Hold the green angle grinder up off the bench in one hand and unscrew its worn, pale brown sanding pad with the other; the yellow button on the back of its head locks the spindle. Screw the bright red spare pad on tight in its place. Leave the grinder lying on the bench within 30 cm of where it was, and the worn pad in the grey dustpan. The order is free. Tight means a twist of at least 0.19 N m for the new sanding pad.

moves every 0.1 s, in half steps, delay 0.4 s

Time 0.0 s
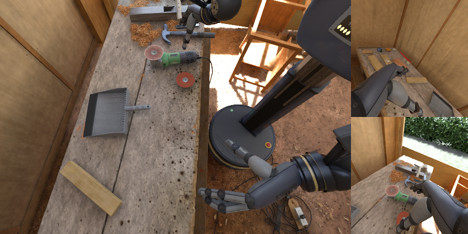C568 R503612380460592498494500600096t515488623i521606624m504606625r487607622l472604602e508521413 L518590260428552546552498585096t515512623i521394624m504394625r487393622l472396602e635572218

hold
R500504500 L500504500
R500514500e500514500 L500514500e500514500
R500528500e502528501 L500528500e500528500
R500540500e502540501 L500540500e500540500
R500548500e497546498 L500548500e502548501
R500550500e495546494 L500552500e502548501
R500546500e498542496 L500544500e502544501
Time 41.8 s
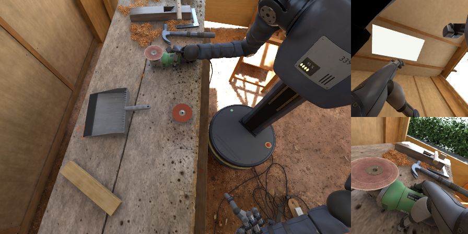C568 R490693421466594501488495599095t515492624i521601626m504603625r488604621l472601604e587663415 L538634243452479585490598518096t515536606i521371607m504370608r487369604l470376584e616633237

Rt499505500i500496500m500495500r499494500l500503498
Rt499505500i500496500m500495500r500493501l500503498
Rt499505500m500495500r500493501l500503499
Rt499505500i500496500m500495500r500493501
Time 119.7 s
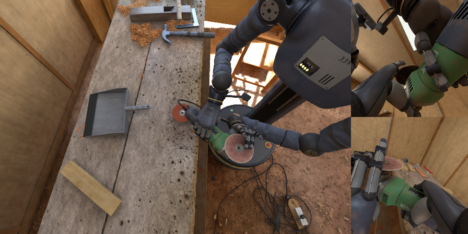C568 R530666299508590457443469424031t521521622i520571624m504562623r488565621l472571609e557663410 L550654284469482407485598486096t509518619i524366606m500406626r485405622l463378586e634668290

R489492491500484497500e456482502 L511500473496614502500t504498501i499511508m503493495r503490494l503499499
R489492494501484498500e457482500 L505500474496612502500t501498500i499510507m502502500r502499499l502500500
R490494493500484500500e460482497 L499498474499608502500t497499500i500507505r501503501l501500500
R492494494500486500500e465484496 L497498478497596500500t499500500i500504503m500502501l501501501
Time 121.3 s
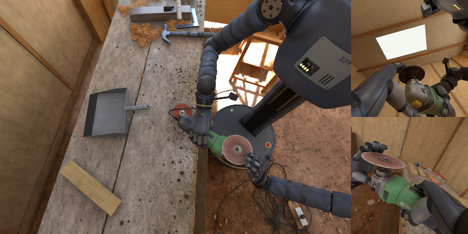C568 R526666294520590461461470413029t523524622i519573624m504562623r488565621l472570609e541657409 L551654278415479548485598517096t515526615i521381616m504380617r487379613l472383593e645642236

Lt499481507i502489493m500517503r500517505
Lt498477505m500515502r500516502
Lt499481503i500496497m500514502r501517502
Lt498486501m500514501r501517502
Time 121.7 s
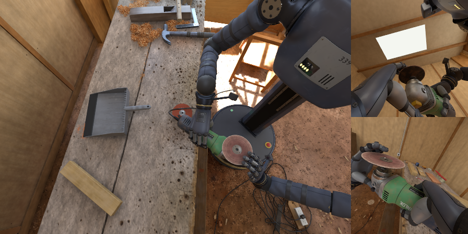C568 R526666294520590461461470413029t523524622i519573624m504562623r488565621l472570609e541657409 L551654278415479547485598517096t518522619i524375613m504391622r487394619l464380589e645642236

Lt497494500i500499499m500514501r501517501
Lt498495501m500514501r501517501
Lt500493502m500515500
Lt500490502m500516499r502513501
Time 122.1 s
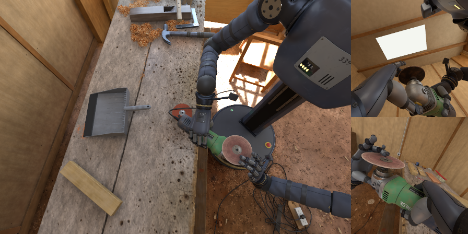C568 R526666294519590461461471413029t523524622i519573624m504562623r488565621l472570609e541657408 L551654278415479547485597517096t517509623i525368609m504403624r487402621l464379589e645642236

Lt498488502m501516499r502511500
L502504504t497487502m501516498r501509500
R503484502498500499500 L504504505500492497500t495487502m501517498r501509500
R505484504497504498500 L506504509500474497500t494487502
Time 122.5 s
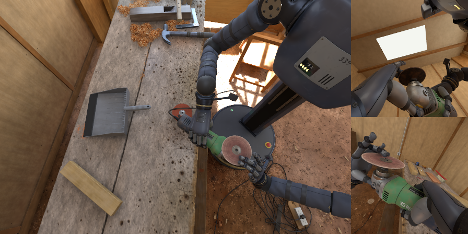C568 R526666294519590462462471412029t523524622i519573624m504562623r488565621l472570609e541657409 L551653277415478547484597517096t517514621i525368608m504408625r487407622l464379589e645642236

R507484508497506498500 L508504516501456498500t493487502
R509484512497510498500 L510502520500440500500t491487502
R509484512497512498500 L507502520498434499500t490486502e528544549
R507486510498512496500 L505502519500436500500e517544553
R507486508498510493500 L504502518500446500500t494486502r501509500
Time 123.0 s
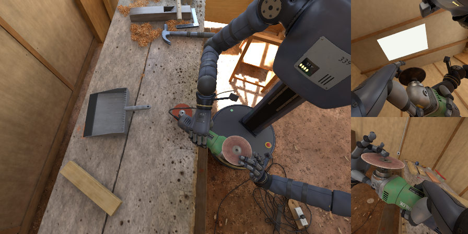C568 R527666295518591461460471413029t522523622i519573624m504562623r488565621l472570609e542657409 L551654278409479536483597515096t516514621i525368608m504409625r487407622l464379589e649645238

R505488506498508493500 L502502514500458500500t497486503m501517498r501510500
R504484505 L503502510499474502500t500487503r500510500
L504502505499488502500t501487503m502517498
Lt502486503r500509500
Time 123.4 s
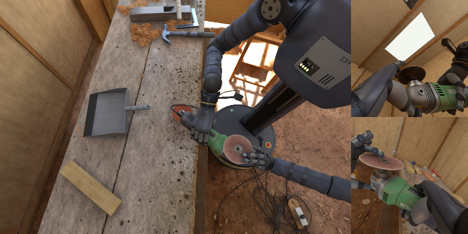C568 R528666297514591460454470416029t521523622i520572624m504562623r488565621l472570609e547659410 L551653280403479492479597506096t512513621i525368608m504409625r487408622l464379589e654654249

Lt502486503
Lt502486503r500508500
R503484502498504493500 L502502507499490502500
R506484505498508493500 L501502511499472502500
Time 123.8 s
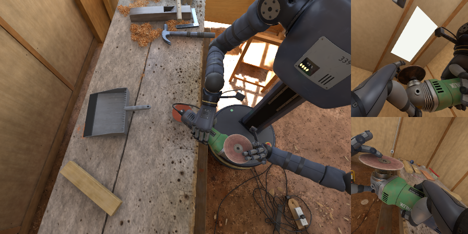C568 R528666297513591460453470417030t521523622i520572624m504562623r488565621l472571609e548660410 L552653280405479477478598503096t513514621i525368608m504410625r487408622l464379589e654656253

R508486506496512495500 L501502516502456501500t499486503
R510486507496512495500 L498502519503446502500t498486503r500509500e476538575
R510486507496512492500 L498502519502448501500t497486503
R508486506498510493500 L498502516502460501500t496486503m500517498r500510500
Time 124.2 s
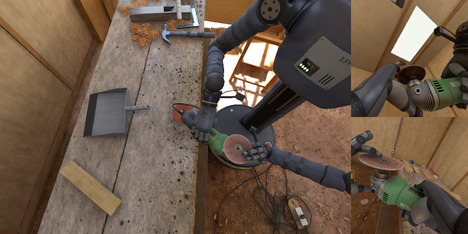C568 R528666297512591460452470418030t521523622i520572624m504562623r488565621l472571609e549660410 L552653280406479472478598501096t515514621i525368608m504410625r487408622l464379589e654658256

R506486502498508493500 L499504512502474501500t496485503
Lr501509500
hold
Lt498485503m502517498
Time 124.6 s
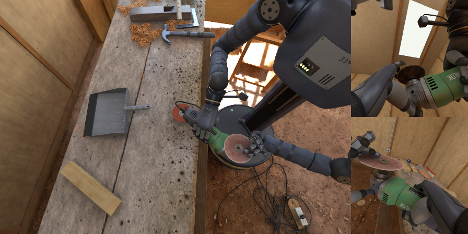C568 R529666299510591459446470421030t521522622i520572624m504562623r488565621l472571609e553661411 L551653282422480441479598495096t515514621i525368608m504410625r486408622l464379589e650665270

hold
Lt499485503m503517498
hold
Lt499491502m502510499r500505500
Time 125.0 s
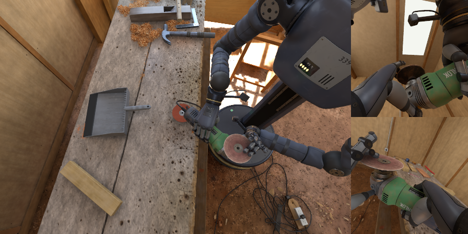C568 R530666299509591458445470422030t521522622i520572624m504562623r488565621l472571609e554662411 L551653282427480435479598494096t514514621i525368608m504410625r485408622l464379589e649666272

Lt500499500m499502500r500501500
Lt500501499i500499499m499499500r500499500l500499499
Lt500503498i500497497m499498500r500498500l499498497
L504502505499498502500t500504498i500496496m500499500r500499500l499497496
Lt500505498i499497496m500494500r500494500l500497496
Lt501509495i498502500m500481496r501481495l503496496
R502488504 L503500502500500500500t499505497i497508505m501474490r502480493l504497496
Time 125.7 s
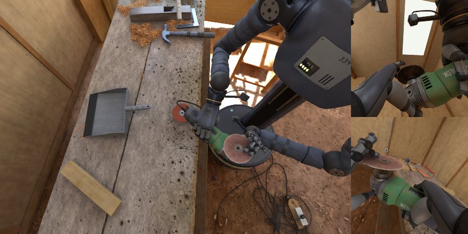C568 R530666299509590458445470422030t521523622i520572624m504562623r488565621l472571609e554662410 L551654282427480435479598493096t513516620i525367608m503406626r485404622l464379588e648666272

Lt499502498i498511508m501480491r503481491l504498497
Lt501500500i498512508m500493495r502493496l503500500
Li499510508m500501500r501499499l503502503
Li499507505m500503501l502503504
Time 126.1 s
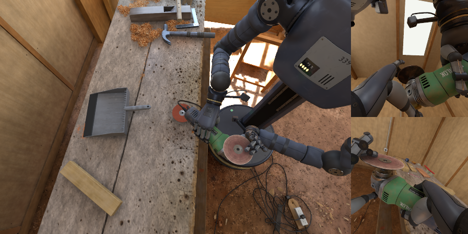C568 R530665298510590458444470423029t523523622i520572624m504562623r488565621l472570609e554662410 L551654282427480434479598493096t514523617i523366605m503393624r485391620l465376585e648666273

Ll502505506
Li500502501r500501500l502506506
Ll502506506e505502506
L502498501l501504504e518508529
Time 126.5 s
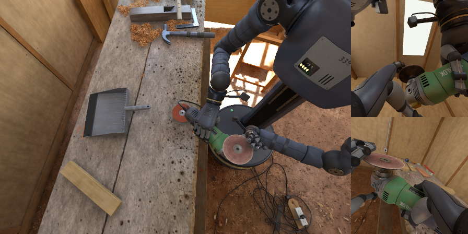C568 R530665299510590458443470423029t523523622i520572624m504562623r488565621l472570609e555662410 L552654282427480434479598493096t515525616i521379615m504380617r488380614l469376585e648666273

L502498501e527512551
Le529512560
Le527510563
Rl502496500 Le524508564
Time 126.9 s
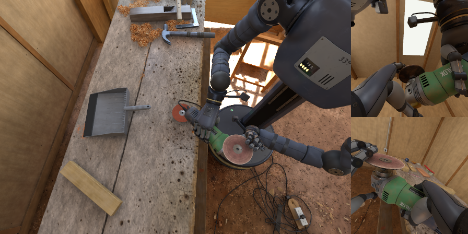C568 R530665299511590458443471423029t523523622i520572624m504562623r488565621l472570609e555662410 L551654282427480435479598493096t515524616i521382617m504381618r488381614l472383593e650667275

Le520506566
Le515502567
Rl501498500 L506498499e512500560
L516500492e520498530
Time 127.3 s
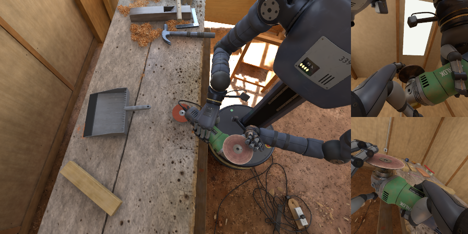C568 R530665299511590458443470423029t523523622i520572624m504562623r488565621l472570609e555662410 L551654282427480434479598493096t515524616i521382617m504381618r488381614l472385594e655669285

L532500481
L552498464
L568498451500504500500
L570498445502518494500
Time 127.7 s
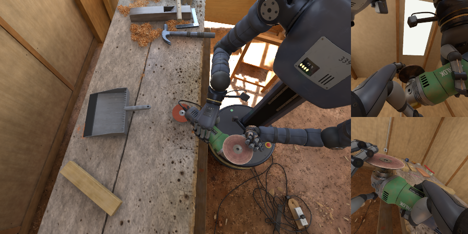C568 R530665299511590458443470423029t523523622i520572624m504562623r488565621l472569609e555662410 L552654282427480434479598493096t515524616i521382617m504381618r488381614l472385594e660669300

L557496448503534487500
L524492458506548479500
L491486466507558470500
L471480473511560463500
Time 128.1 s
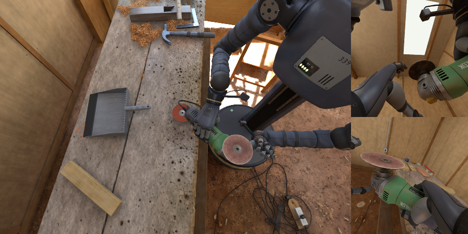C568 R530665299511590458443470423029t523523622i520572624m504562623r488565621l472570609e555662410 L563654273425481437480598494096t515524616i521382617m504381618r488381614l472385594e674666292

L463474476511556456500e522430376
L461468482512552451500e509426383
L463464486510548447500
L466462492511542443500
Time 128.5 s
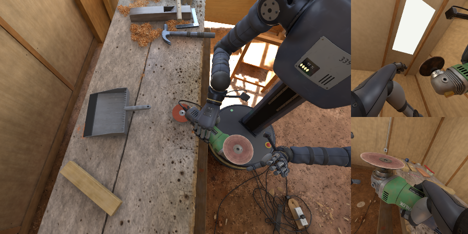C568 R530665299510590458443470423029t523523622i520572624m504562623r488565621l472570609e555662410 L565653265405499469498600503096t515524616i521382617m504381618r488381614l472385594e687655268

L473458499511536440500
Rt499549475 L485460506509528442500e477490475
L494462508507522445500e464500478
L497462510507516442500e444488457
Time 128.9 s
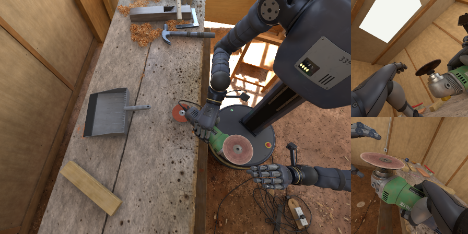C568 R530665299510590458443470423029t523523622i520572624m504562623r488565621l472570609e555662410 L556648263407537508538593505096t515524616i521382617m504382618r488381614l472385594e687639245

L498458516507510435500e418476442
L492454527505504431500e379476440
L483450542504500432500
L473454555499498436500
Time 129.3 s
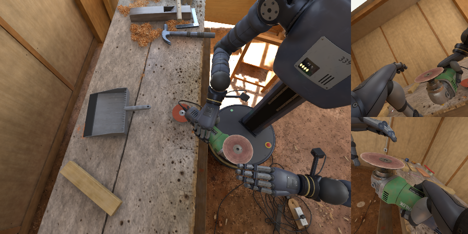C568 R530665299510590458443470423029t523523622i520572624m504562623r488565621l472570609e555662410 L554641265435571528574568499096t515524616i521382617m504382618r488381614l472385594e678637238

L465466562490496447500
L467486556486496462500
L482514534492498481500
L496526512496500495500
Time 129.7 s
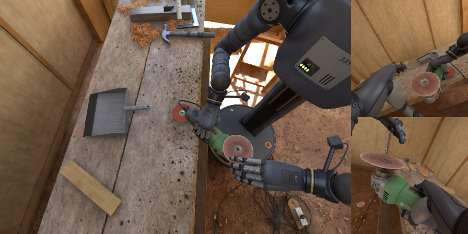C568 R530665298510590458443471423029t523523622i520572624m504562623r488565621l472570609e555662410 L553632272478592532597524498096t515524616i521382617m504382618r488381614l472385594e647631227

L504518501
hold
hold
hold
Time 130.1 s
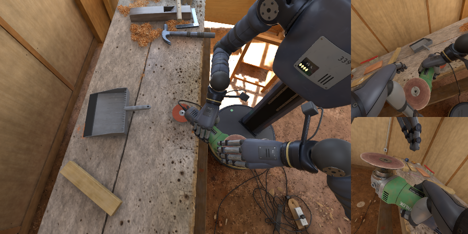C568 R530665299511590458443470423029t523523622i520572624m504562623r488565621l472570609e555662410 L547632281500597525600500499096t515524616i521382617m504382618r488381614l472385594e628628229

hold
hold
L506498499
hold
